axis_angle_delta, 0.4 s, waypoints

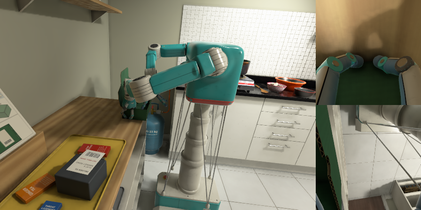R 296 11 867, -21 16 -96, -72 64 26, 126, tips 0 -105 99, 104 0 101, 0 102 102, -101 0 104. L 450 88 819, 8 -13 -99, 74 67 -4, 23, tips 0 18 124, 18 0 123, 0 -18 123, -19 0 124. Base. Camera 201 1055 1303, 7 -93 -37, -99 -10 7

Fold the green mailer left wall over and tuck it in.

right position: -0.1 -0.1 1.2; rotation: -0.76 0.64 -0.09 3.4; thumb: 0.0 0.0 -0.1; index: 0.1 0.0 -0.2; middle: 0.0 0.3 -0.4; ring: -0.4 0.0 -0.4
left position: -0.1 0.0 0.1; rotation: 0.58 0.01 0.82 0.6; gripper: 1.2; thumb: 0.0 -0.6 0.0; index: -0.5 0.0 0.0; middle: 0.0 0.7 0.1; ring: 0.6 0.0 0.0
base: 0.0 0.0 0.0
